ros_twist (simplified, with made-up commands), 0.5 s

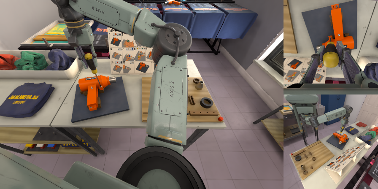R 565 400 236, -2 0 -100, -41 91 1, 30. Base. Head 20 50. Camera 228 26 536, 60 22 -77, 34 -94 0

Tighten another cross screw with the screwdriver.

twist: {linear: {x: 0.000, y: 0.007, z: 0.000}, angular: {x: -0.01, y: 0.00, z: -2.20}}
gripper: {position: 0.022}
cmd_vel: {linear: {x: 0.000, y: 0.000}, angular: {z: 0.000}}
head: {pan: 0.00, tilt: 0.00}
